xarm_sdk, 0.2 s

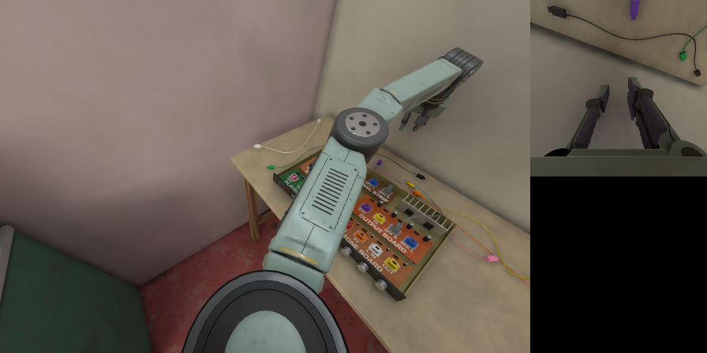R 836 -523 152, 38 -25 -89, 55 83 0, 30. Base. Camera 236 -2 546, 66 0 -75, 0 -100 0
arm.set_servo_cartesian([836.2, -522.7, 151.9, 179.9, 26.7, 146.4])
arm.set_gripper_position(213)
base.move(0.0, 0.0, 0.0)

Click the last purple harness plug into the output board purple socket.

arm.set_servo_cartesian([835.2, -521.5, 154.0, 179.9, 26.8, 146.5])
base.move(-14.7, 23.0, 0.0)
